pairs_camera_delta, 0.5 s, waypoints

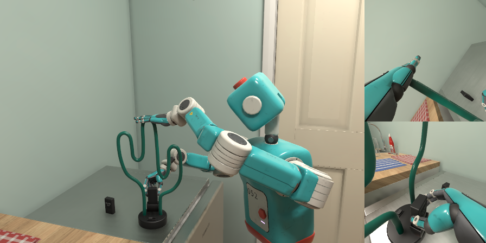R -99 237 1096, 1 80 -59, -100 2 0, 25, tips 11 13 82, 15 48 83, 3 48 82, -7 28 37, -14 28 33. L -89 38 1020, -41 80 44, 76 56 -32, 20, tips 36 -68 49, 18 -96 63, 2 -101 68, -12 -99 61, -26 -80 57. Camera 1423, -2 -97 -24

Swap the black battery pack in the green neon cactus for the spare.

R: position x=-1 y=-16 z=-3 grip=-15 thumb thumb_x=+2 thumb_y=+28 thumb_z=-11 index index_x=+0 index_y=-14 index_z=-4 middle middle_x=+1 middle_y=-13 middle_z=-5 ring ring_x=+0 ring_y=-1 ring_z=+0 little little_x=+0 little_y=+0 little_z=+0 | L: position x=+0 y=+6 z=+3 rotation rx=+0.2 ry=+0.3 rz=-1.1 grip=-1 thumb thumb_x=+0 thumb_y=+0 thumb_z=+0 index index_x=+0 index_y=+0 index_z=+0 middle middle_x=-4 middle_y=+2 middle_z=+2 ring ring_x=+7 ring_y=+13 ring_z=+13 little little_x=+0 little_y=+0 little_z=+0
